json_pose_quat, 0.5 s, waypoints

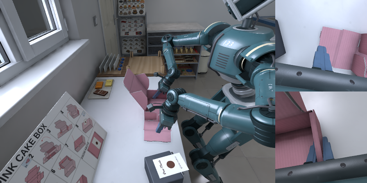R 427 -114 22, 55 -5 -83, -10 -100 0, 9. L 439 250 81, 30 -7 -95, -11 -99 4, 0. Base. Camera 512 782 641, 3 -84 -54, -100 -1 -4
{"right": {"position": [0.427, -0.114, 0.022], "rotation": [0.013, 0.956, -0.046, 0.288], "gripper": 0.009}, "left": {"position": [0.439, 0.250, 0.081], "rotation": [0.026, 0.986, -0.049, 0.155], "gripper": 0.000}, "base": [0.000, 0.000, 0.000]}

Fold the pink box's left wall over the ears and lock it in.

{"right": {"position": [0.428, -0.114, 0.009], "rotation": [0.012, 0.953, -0.043, 0.298]}, "left": {"position": [0.441, 0.268, 0.021], "rotation": [0.013, 0.986, -0.051, 0.157]}}
